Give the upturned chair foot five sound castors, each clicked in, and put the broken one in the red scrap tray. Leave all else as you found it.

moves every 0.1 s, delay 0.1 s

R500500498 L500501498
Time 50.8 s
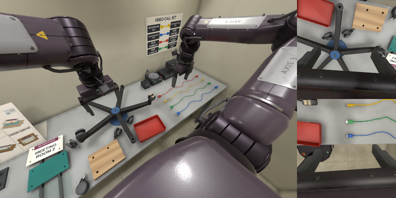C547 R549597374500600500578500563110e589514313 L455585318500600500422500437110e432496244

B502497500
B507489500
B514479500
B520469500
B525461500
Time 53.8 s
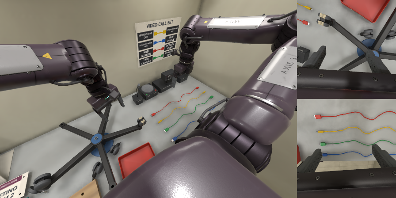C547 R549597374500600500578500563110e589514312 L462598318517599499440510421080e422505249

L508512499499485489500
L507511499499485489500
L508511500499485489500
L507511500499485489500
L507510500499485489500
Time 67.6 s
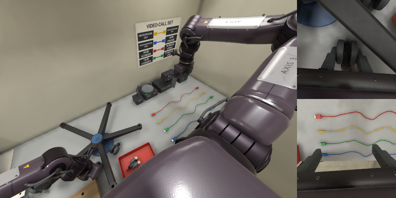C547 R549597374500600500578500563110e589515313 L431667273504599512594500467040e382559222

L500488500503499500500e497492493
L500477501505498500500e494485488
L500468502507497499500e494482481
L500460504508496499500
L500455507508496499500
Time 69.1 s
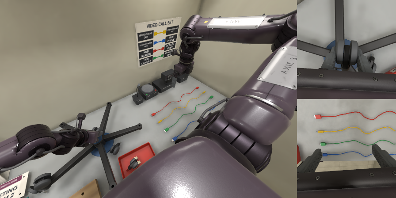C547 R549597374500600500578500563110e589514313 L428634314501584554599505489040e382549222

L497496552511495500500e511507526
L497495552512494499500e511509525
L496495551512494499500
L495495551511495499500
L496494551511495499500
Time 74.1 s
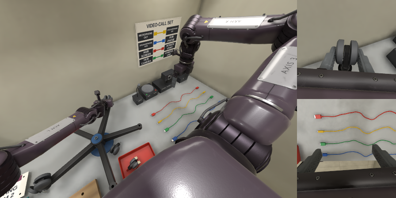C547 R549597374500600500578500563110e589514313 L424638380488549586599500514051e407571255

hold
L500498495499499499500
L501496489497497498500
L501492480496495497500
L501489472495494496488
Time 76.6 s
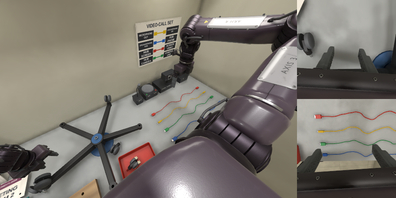C547 R549596374500600500578500563110e589514313 L376644277489598517552491585053e379561193

L478507453491491493500
L481509459492491493500
L487510472494493495500
L495511486496496498500
L499508495497498499500
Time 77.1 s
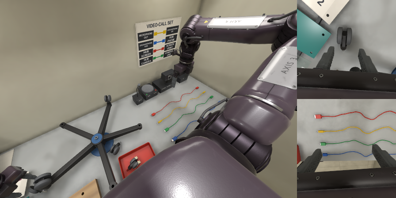C547 R549596374500600500578500563110e589514313 L364648254500600501536499593053e380560185

hold
L501501500
hold
hold
L500510500501501500500
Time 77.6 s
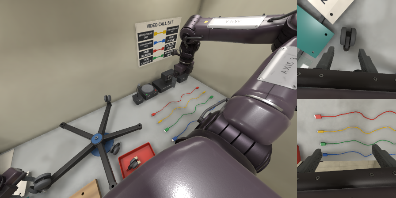C547 R549596374500600500578500563110e589514313 L364650253501600498535501594053e380561186

L499524501502503501500
L499533501
L500535500
L501529500
L501521499500500500460
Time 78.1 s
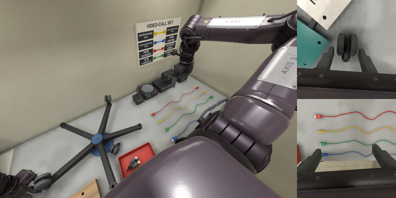C547 R549596374500600500578500563110e589514313 L364664253501600500537500593053e380565188

L501513499501500500460e500502503
L501507499501500500460e499498503
Le499498502
hold
L500501499500500500460
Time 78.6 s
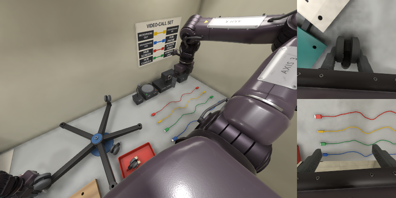C547 R549596374500600500578500563110e589514313 L364669254501600500537499593040e380566190

hold
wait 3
L500495500501501502500
L500488501503503503500
L499479504505505505500
L498474509506507507500
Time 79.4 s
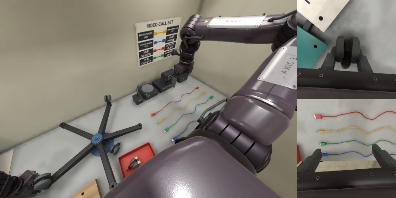C547 R549596374500600500578500563110e589514313 L364666254499600502539498592040e380565188

L498476522508509508500
L497480536509510509500
L496483544509510510500
L497483547509510510500
L497483548510510510500
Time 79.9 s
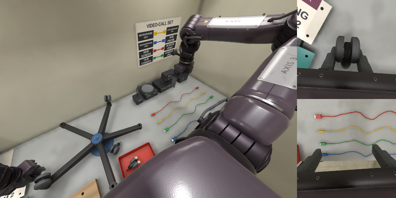C547 R549596374500600500578500563110e589514313 L362655266486598516553493584040e380562187

L497483548510511510500
L498483548510511510500
L497483548510510510500
L497483547510510511500
L498482547510511511500e500499519
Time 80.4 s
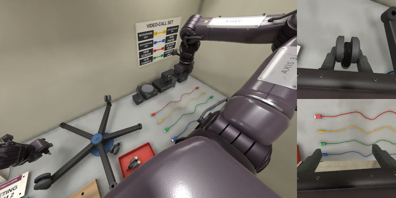C547 R549596374500600500578500563110e589514313 L360644296473588540572491569040e379563196

L498482547510511510500e500498519
L498482547511510510500
L498483547510510510500
L499484545510510510500
L499491536509509509500
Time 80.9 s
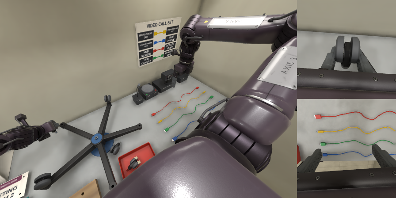C547 R549596374500600500578500563110e589514313 L359635320468574559584495553040e379564207

L500500524507508507500
L500506512505505505500
L500509502503503503500
hold
L500502498
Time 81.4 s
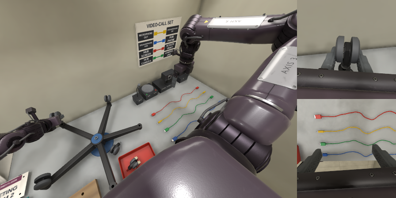C547 R549596374500600500578500563110e589514313 L359634336468561572592501540040e381567213

hold
hold
L500502498
L501504498501500499500
L501506498
L500506499
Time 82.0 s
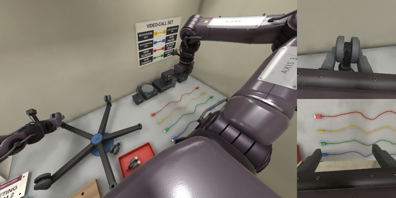C547 R549596374500600500578500563110e589514313 L359635335468561573592500540040e381567212

L500506500
L501506499
L501506498
L500506499
L500506499
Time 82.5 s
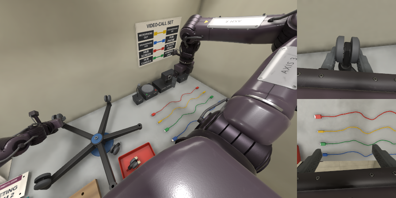C547 R549596374500600500578500563110e589514313 L359639335468561573592500540040e381569213

L500505499
L501505499
L501505499
L500506499
L500507499
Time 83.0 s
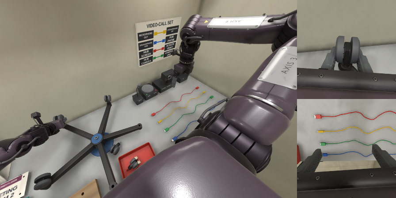C547 R549596374500600500578500563110e589514313 L359641335468560573592500540040e382570214

L501509499
L501511499
L501513499
L501516499
L499502500500500500500
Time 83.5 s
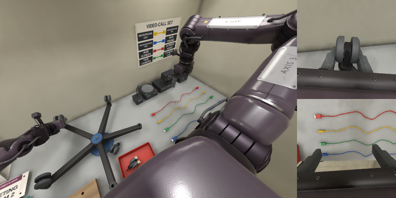C547 R549596375500600500578500563110e588514314 L358642336468560573592500540040e381571215

L500502499
hold
hold
hold
hold
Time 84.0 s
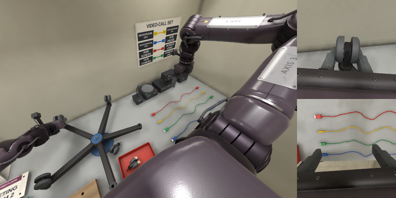C547 R549596374500600500578500563110e589514313 L359641335468560574592500540040e382571214

L501502500499500499515
L501502499499500499513
hold
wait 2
L502497495499501500500
L504493491498501500500
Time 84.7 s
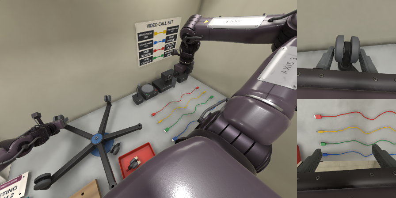C547 R549596374500600500578500563110e589514313 L359642335468560573592499540053e382571214

L507488483497501499500
L510483476496502499510
L512480469495503498500
L512478463494503498500
L513476459494503499500
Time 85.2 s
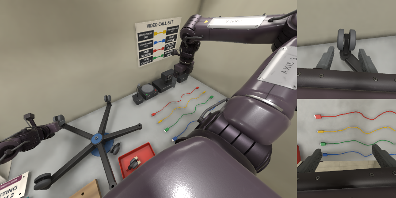C547 R549596374500600500578500563110e589514313 L363634325472566570593500537053e379565204

L513475456494503498500
L513475454494503498500
L514476454494503498500
L515481453494503498500
L514486452493503498500
